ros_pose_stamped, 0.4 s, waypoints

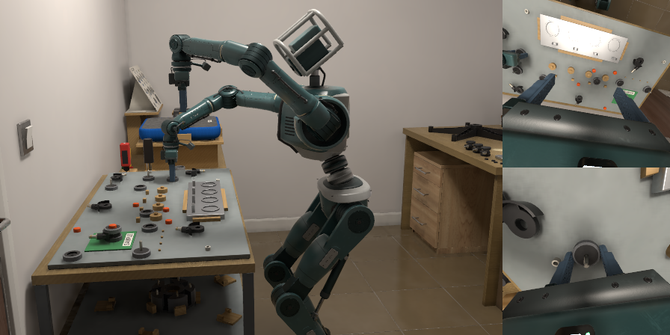R 574 -249 33, 1 0 -100, 0 100 0, 48. L 504 89 367, 0 0 -100, 0 100 0, 110. Base. Camera 448 1873 585, -9 -97 -24, -99 10 -2
right_pose: {position: {x: 0.5740, y: -0.2485, z: 0.0327}, orientation: {x: -0.001, y: 1.000, z: 0.000, w: 0.004}}
right_gripper: {position: 0.0483}
left_pose: {position: {x: 0.5041, y: 0.0892, z: 0.3670}, orientation: {x: 0.000, y: 1.000, z: 0.000, w: 0.000}}
left_gripper: {position: 0.1100}
base: {forward: 0.0000, left: 0.0000, turn_left: 0.000}

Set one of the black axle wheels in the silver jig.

right_pose: {position: {x: 0.5724, y: -0.2460, z: 0.0521}, orientation: {x: -0.001, y: 1.000, z: -0.001, w: 0.003}}
right_gripper: {position: 0.0380}
